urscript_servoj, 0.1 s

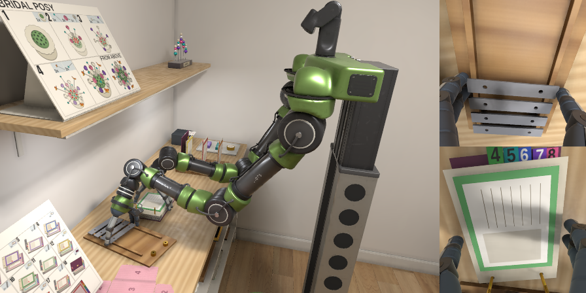R joints -23 23 85 -16 -72 -157, 630 -19 24, -1 -1 -100, -100 0 1, 126, tips 0 -81 142, 12 79 143, -12 79 143. L joints -10 29 77 -40 -95 -101, 662 192 25, 7 -1 -100, 26 96 1, 126, tips 0 73 145, 12 -71 147, -12 -70 147. Torso joints 564. Base. Camera 155 1094 760, 17 -92 -36, -98 -20 6
servoj([-0.4023, 0.4059, 1.4887, -0.2722, -1.2524, -2.7445]) # right
rq_move(0) # right
set_thumb([0.000, -0.081, 0.142]) # right
set_index([0.012, 0.079, 0.143]) # right
set_middle([-0.012, 0.079, 0.143]) # right
servoj([-0.1741, 0.5020, 1.3352, -0.7030, -1.6617, -1.7680]) # left
rq_move(0) # left
set_thumb([0.000, 0.073, 0.145]) # left
set_index([0.012, -0.071, 0.147]) # left
set_middle([-0.012, -0.070, 0.147]) # left
set_torso([0.564])
set_base([0.000, 0.000, 0.0000])

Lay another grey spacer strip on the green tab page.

servoj([-0.4040, 0.4184, 1.5359, -0.2721, -1.3094, -2.7607]) # right
rq_move(31) # left
set_thumb([0.000, 0.064, 0.148]) # left
set_index([0.012, -0.063, 0.149]) # left
set_middle([-0.012, -0.063, 0.149]) # left
set_base([0.000, 0.000, 0.0001])
